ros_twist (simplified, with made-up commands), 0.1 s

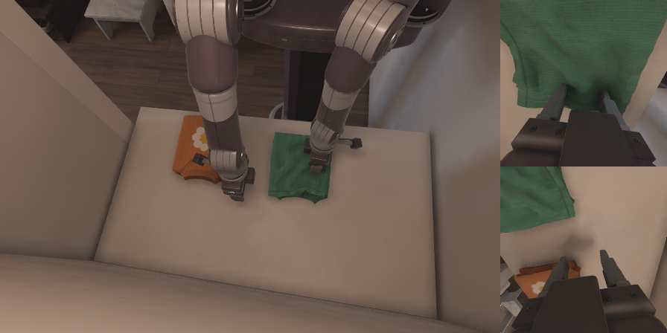R 472 -174 122, 1 0 -100, 100 2 1, 61. L 337 30 22, 0 0 -100, -100 8 0, 62. Base. Camera 686 -37 916, -32 -14 -94, -16 98 -9

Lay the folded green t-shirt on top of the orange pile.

right_twist: {linear: {x: 0.000, y: 0.000, z: 0.000}, angular: {x: 0.00, y: 0.00, z: 0.00}}
right_gripper: {position: 0.061}
left_twist: {linear: {x: -0.003, y: -0.010, z: 0.006}, angular: {x: -0.07, y: 0.05, z: -0.12}}
left_gripper: {position: 0.062}
cmd_vel: {linear: {x: 0.000, y: 0.000}, angular: {z: 0.00}}
